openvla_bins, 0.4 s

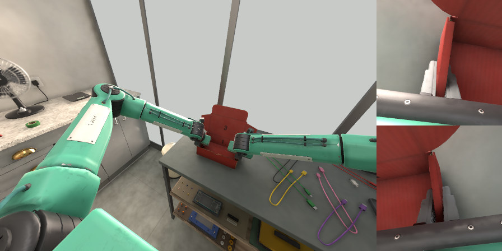R 277 154 689, 27 38 88, 88 28 -39, 12. L 91 110 776, 27 41 87, 87 28 -40, 9. Base. Camera 548, 0 -83 -56

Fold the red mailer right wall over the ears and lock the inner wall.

128 128 128 129 129 128 10 128 128 128 128 128 128 0 128 128 128
